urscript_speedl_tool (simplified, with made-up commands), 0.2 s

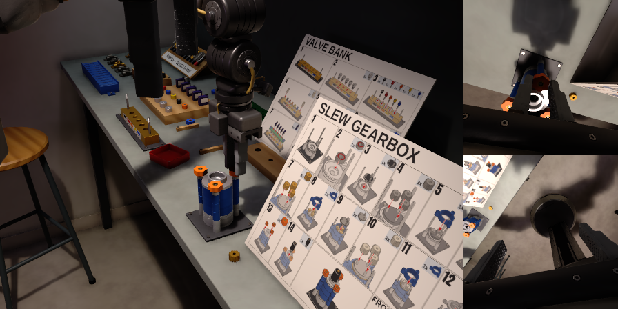R -56 123 424, 0 100 0, -16 0 -99, 110. L 0 448 829, 0 100 0, 55 0 -84, 25. Camera 567, -1 46 89, 100 1 0

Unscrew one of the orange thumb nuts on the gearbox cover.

right: speedl(in_tool([0.000, 0.000, 0.000, 0.00, 0.00, 0.00]), a=5)
right: rq_move(0)
left: speedl(in_tool([0.000, 0.000, 0.000, 0.00, 0.00, -2.09]), a=5)
left: rq_move(255)
